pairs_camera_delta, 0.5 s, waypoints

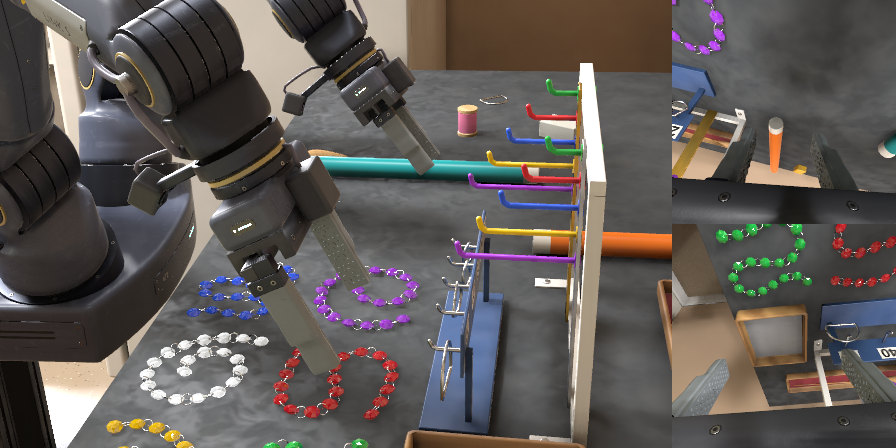R 1 65 747, 49 82 29, 21 -44 88, 110. L 105 -80 1173, 61 79 9, 20 -27 94, 53. Camera 1395, -5 -90 -43

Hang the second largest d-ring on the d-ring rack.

R: position x=+0 y=+0 z=+0 rotation rx=-0.1 ry=+0.0 rz=+0.1 | L: position x=+62 y=-86 z=+172 rotation rx=+0.5 ry=-19.5 rz=+11.9
